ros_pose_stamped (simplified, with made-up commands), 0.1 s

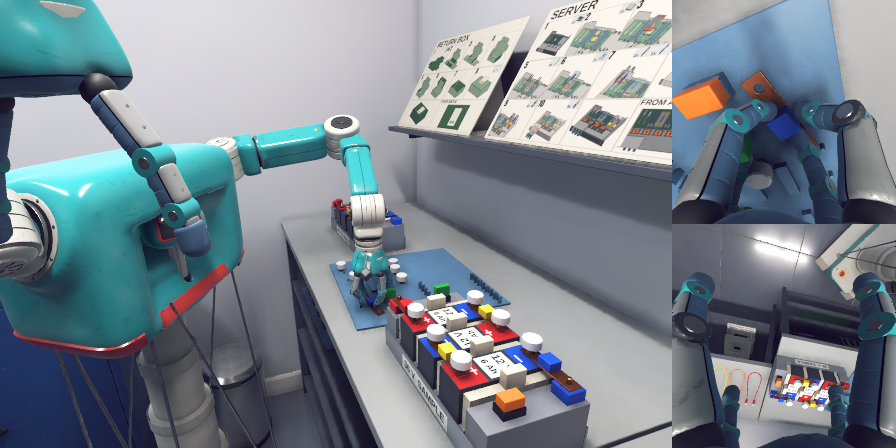R 388 -419 1275, -1 0 -100, 0 100 0, 126, tips 0 -73 123, 72 0 123, 0 72 123, -72 0 123. L 430 185 887, 0 1 -100, -62 -78 0, 59, tips 0 21 123, 17 0 126, 0 -51 123, -16 0 126. Base. Camera 587 -578 1341, -27 91 -32, 96 26 -7
right_pose: {position: {x: 0.3877, y: -0.4185, z: 1.2749}, orientation: {x: -0.002, y: -1.000, z: -0.001, w: 0.003}}
right_gripper: {position: 0.1261}
right_thumb: {thumb_x: 0.0000, thumb_y: -0.0726, thumb_z: 0.1232}
right_index: {index_x: 0.0724, index_y: 0.0000, index_z: 0.1233}
right_middle: {middle_x: 0.0000, middle_y: 0.0724, middle_z: 0.1233}
right_ring: {ring_x: -0.0724, ring_y: 0.0000, ring_z: 0.1233}
left_pose: {position: {x: 0.4302, y: 0.1848, z: 0.8866}, orientation: {x: -0.944, y: 0.329, z: 0.001, w: 0.003}}
left_gripper: {position: 0.0588}
left_thumb: {thumb_x: 0.0000, thumb_y: 0.0212, thumb_z: 0.1229}
left_index: {index_x: 0.0170, index_y: 0.0000, index_z: 0.1262}
left_middle: {middle_x: 0.0000, middle_y: -0.0511, middle_z: 0.1233}
left_ring: {ring_x: -0.0162, ring_y: 0.0000, ring_z: 0.1260}
base: {forward: 0.0000, left: 0.0000, turn_left: 0.000}

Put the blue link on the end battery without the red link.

right_pose: {position: {x: 0.3878, y: -0.4185, z: 1.2750}, orientation: {x: -0.002, y: -1.000, z: -0.001, w: 0.003}}
right_index: {index_x: 0.0723, index_y: 0.0000, index_z: 0.1233}
right_middle: {middle_x: 0.0000, middle_y: 0.0723, middle_z: 0.1233}
right_ring: {ring_x: -0.0723, ring_y: 0.0000, ring_z: 0.1233}
left_pose: {position: {x: 0.4306, y: 0.1838, z: 0.9022}, orientation: {x: -0.944, y: 0.329, z: 0.000, w: 0.002}}
left_gripper: {position: 0.0591}
left_thumb: {thumb_x: 0.0000, thumb_y: 0.0213, thumb_z: 0.1229}
left_index: {index_x: 0.0130, index_y: 0.0000, index_z: 0.1243}
left_middle: {middle_x: 0.0000, middle_y: -0.0510, middle_z: 0.1233}
left_ring: {ring_x: -0.0121, ring_y: 0.0000, ring_z: 0.1247}
base: {forward: 0.0003, left: 0.0000, turn_left: 0.000}
